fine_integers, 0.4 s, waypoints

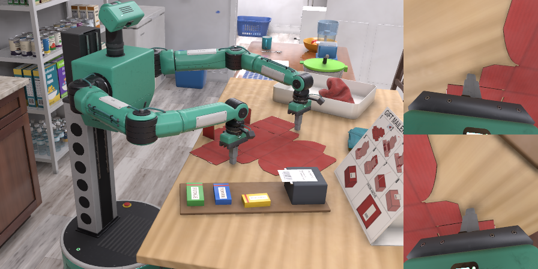R 639 -107 16, -1 0 -100, -34 -94 0, 0. L 783 303 18, 0 0 -100, -34 -94 0, 0. Base. Camera 1168 -1549 838, -38 82 -42, 91 42 1
63864,-10725,1601,30894,-5484,-79,0,78314,30325,1838,30912,-5384,71,0,0,0,0

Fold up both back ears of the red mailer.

63714,-10669,549,30882,-5497,-18,26,78310,30325,675,30938,-5395,147,34,-13,9,-5
